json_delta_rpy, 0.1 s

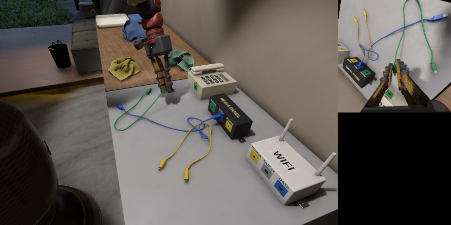R 636 -164 791, -6 -41 -91, -16 90 -40, 10. Camera 228 -643 1175, 51 58 -63, 76 -65 1

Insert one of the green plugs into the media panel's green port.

{"arm": {"position": {"x": 1.2, "y": -8.0, "z": -0.4}, "rotation": {"roll": -3.8, "pitch": 0.1, "yaw": -1.4}, "grip": 0.05}}
